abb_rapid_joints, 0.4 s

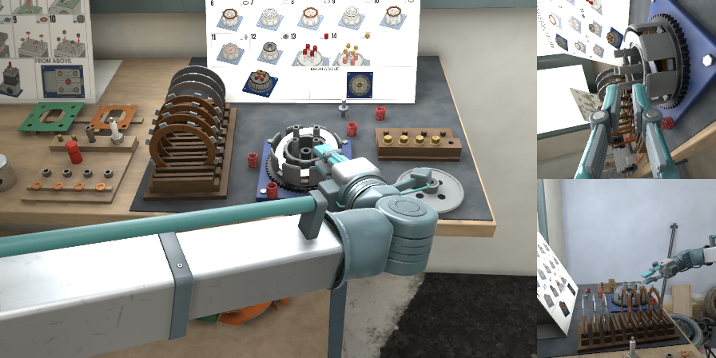R joints 62 76 131 139 77 -81 -12, 588 -537 87, 89 37 -25, -24 -9 -97, 13. Torso joints 640. Base. Camera -12 -528 581, 74 10 -66, 9 -99 -5
MoveAbsJ [61.7,75.5,131.0,138.7,77.0,-81.0,-12.4], vmax, fine, tool0;
g_MoveTo 13.0;
Set_torso [640.4];
Set_base [0.0,0.0,0.0];

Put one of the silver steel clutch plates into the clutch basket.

MoveAbsJ [62.2,76.1,129.7,137.3,76.8,-81.7,-12.0], vmax, fine, tool0;
Set_base [-0.1,0.0,0.0];
